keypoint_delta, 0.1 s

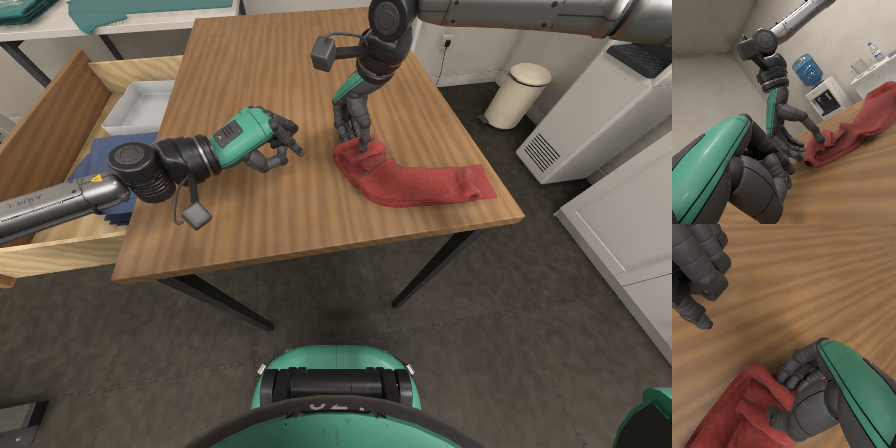R 39 322 380, 18 95 -26, -54 32 78, 29, tips 15 25 124, 21 69 125, 4 69 125, -12 70 122, -28 71 109. L -68 294 323, 58 70 41, -57 71 -41, 0, tips 21 -44 81, 17 -48 125, 6 -44 74, -10 -40 66, -22 -39 60. Base. Head 0 46. Camera 1185, 0 86 51, 100 0 0

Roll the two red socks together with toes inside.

R510500486485514521478502531t500500500i500500500m500500500r500500500l500500500 L500500500t500500500i500500500m500501500r500500500l500500500 B500500500 E500499
